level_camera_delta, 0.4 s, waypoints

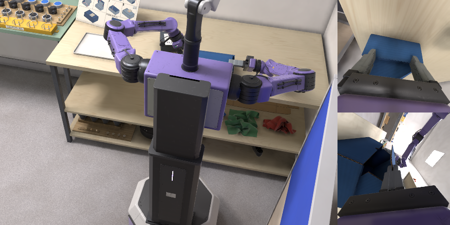R 375 1200 1580, -98 0 17, -11 -78 -61, 2. L 150 1256 1698, 48 87 -9, 17 0 99, 88. Base. Camera 2081, 3 71 71, 100 -4 0

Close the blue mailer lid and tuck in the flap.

R504497520534500494498 L500511500501501502501 B500500500
